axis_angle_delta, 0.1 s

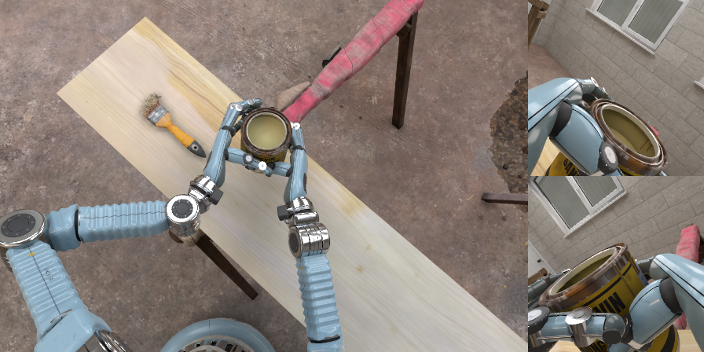R 548 313 923, -28 91 -31, 96 29 0, 102, tips 15 35 129, 24 154 127, 6 154 127, -12 154 122, -27 151 107. L 547 312 971, 72 -62 -31, -66 -76 0, 108, tips 15 -14 123, 25 -172 116, 6 -170 118, -12 -169 115, -26 -159 100. Camera 260 83 1940, 22 17 -96, 67 -74 3

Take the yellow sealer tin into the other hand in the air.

right position: 0.0 0.0 0.3; rotation: 0.54 -0.84 -0.03 0.2; gripper: 8.7; thumb: 0.1 2.0 0.1; index: 0.0 -1.6 0.5; middle: 0.0 -0.9 0.2; ring: 0.1 -0.5 0.2; little: 0.0 0.0 0.0
left position: -0.4 0.4 0.1; rotation: 0.19 0.87 0.46 0.1; thumb: 0.1 0.3 -0.3; index: -0.1 0.1 0.1; middle: 0.0 -0.1 0.0; ring: 0.0 -0.2 -0.1; little: -0.1 -0.5 -0.5
